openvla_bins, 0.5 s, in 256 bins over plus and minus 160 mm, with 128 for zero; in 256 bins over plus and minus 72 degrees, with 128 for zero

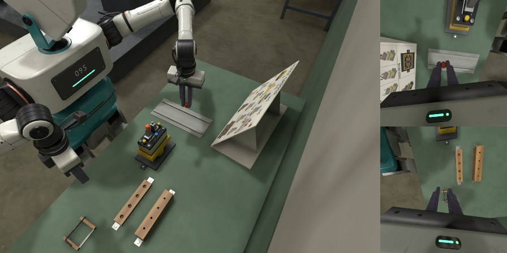R -325 145 707, 0 60 80, 69 57 -43, 24. L -14 -95 975, 0 60 80, -96 -21 16, 16. Base. Camera 882, 1 -60 -80

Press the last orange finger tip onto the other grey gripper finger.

128 128 128 128 128 128 47 64 155 62 128 128 128 16 128 128 128
